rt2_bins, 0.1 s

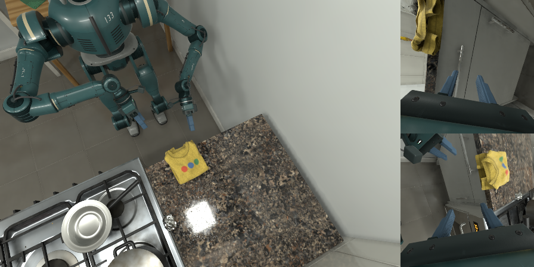R 474 9 214, 57 21 -80, 81 -1 58, 60. L 535 211 66, 87 -18 -46, -46 4 -89, 43. Base. Camera 924 49 1124, -30 17 -94, 44 90 2

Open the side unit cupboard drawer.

0 128 128 128 128 128 128 115 137 133 127 129 121 129 167 128 128 128
